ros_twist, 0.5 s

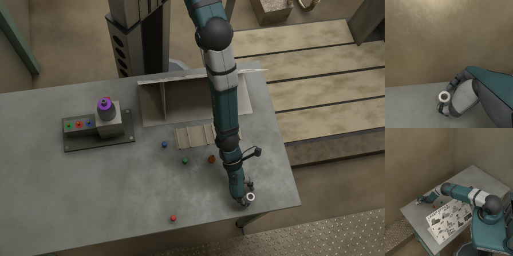R 710 -296 19, 56 24 -79, 40 -92 0, 23, tips 16 20 124, 15 73 125, 6 44 73. Base. Camera 647 -678 1296, -18 32 -93, 75 65 8

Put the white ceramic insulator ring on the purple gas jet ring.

twist: {linear: {x: 0.005, y: 0.003, z: -0.007}, angular: {x: 0.00, y: 0.00, z: 0.00}}
gripper: {position: 0.019}
thumb: {thumb_x: 0.001, thumb_y: 0.013, thumb_z: 0.001}
index: {index_x: 0.000, index_y: -0.020, index_z: 0.000}
middle: {middle_x: 0.000, middle_y: 0.000, middle_z: 0.000}
cmd_vel: {linear: {x: 0.000, y: 0.000}, angular: {z: 0.000}}
